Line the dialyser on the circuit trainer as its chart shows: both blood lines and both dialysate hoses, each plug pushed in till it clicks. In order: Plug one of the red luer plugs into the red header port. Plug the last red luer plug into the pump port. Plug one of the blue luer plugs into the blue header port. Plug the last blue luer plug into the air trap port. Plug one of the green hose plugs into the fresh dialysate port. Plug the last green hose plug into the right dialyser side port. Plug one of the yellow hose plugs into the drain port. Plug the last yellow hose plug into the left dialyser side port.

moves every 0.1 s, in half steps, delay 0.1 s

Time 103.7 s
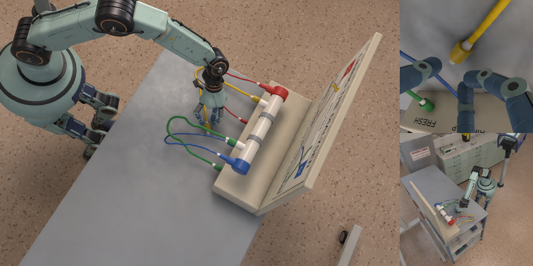C572 R534837369504589455598504517019t500463646i505502644m492504647e462729406

R500528500
R500526500
R500524500
R500520500
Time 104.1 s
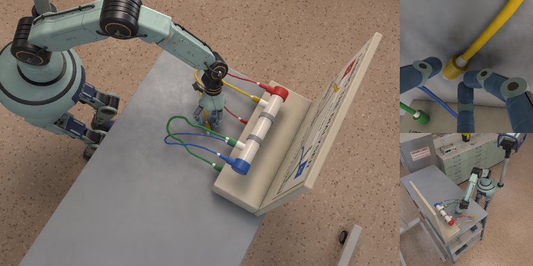C572 R534843369504589455598504517019t500463646i505502644m492504647e464732406

R500516500
R500510500
hold
hold
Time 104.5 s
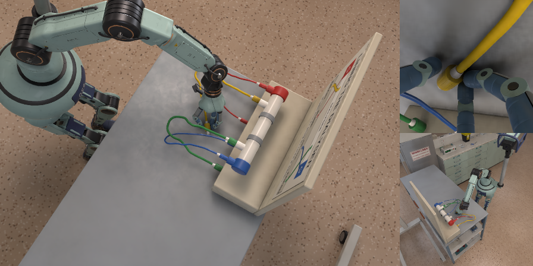C572 R534846369504589455598504517019t500463646i505502644m492504647e465734406

Rt500504500i499500502m505498499
R500502500
Rt500504500
Rt500505500i499500501
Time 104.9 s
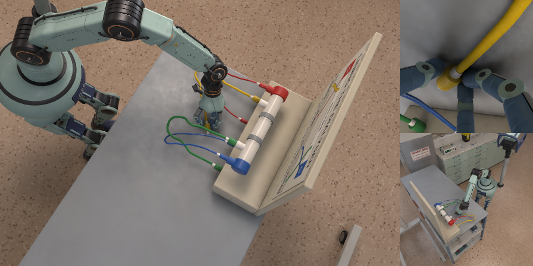C572 R534846369504589455598504517016t500466646i504502645m492503648e465734406

Rt500505499i495498497m511495494
Rt500516494i482490486m524488482
Rt500526488i471484473m534482469
Rt500528487i469483470m536482466
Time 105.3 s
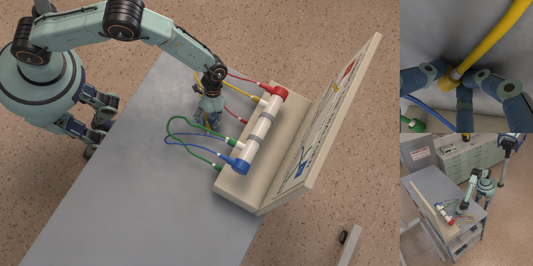C572 R534846369504589455598504517011t500469646i504501645m493501647e465734406

Rt500525489i471485474m534483470
Rt500519493i477488482m528487479
hold
Rm528487478
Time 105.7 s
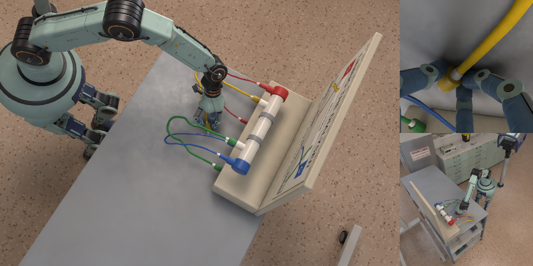C572 R534847369504589455598504517011t500470645i503501645m494501647e465734406

hold
hold
R504480503501500496500
R509458506499498494500
R519440514499486494500
